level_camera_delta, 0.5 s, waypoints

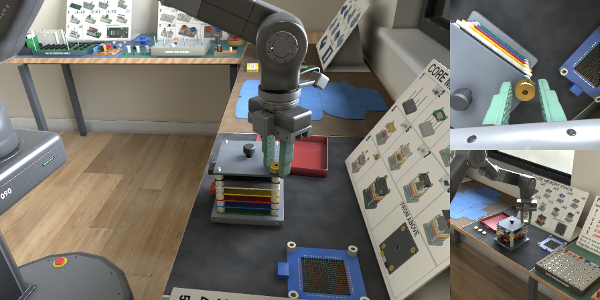R 81 361 561, 0 100 0, 58 0 -81, 31. Base. Camera 1241, -2 50 86, 100 4 0

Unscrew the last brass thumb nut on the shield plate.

R500501500500418500483 B500500500
